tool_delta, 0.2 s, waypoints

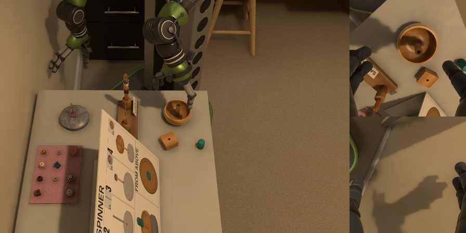R -320 1299 1116, -33 87 -37, -69 -49 -54, 126, tips 0 -75 146, 12 74 147, -12 74 147. L 62 1075 828, -3 100 1, 79 3 -61, 103, tips 0 61 146, 12 -59 147, -12 -59 147. Base. Camera 1961, 5 82 57, 100 -6 0

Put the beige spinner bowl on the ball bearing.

R500500500t500500500i500500500m500500500 L505520503497501502501t500500500i500500500m500500500 B500500500
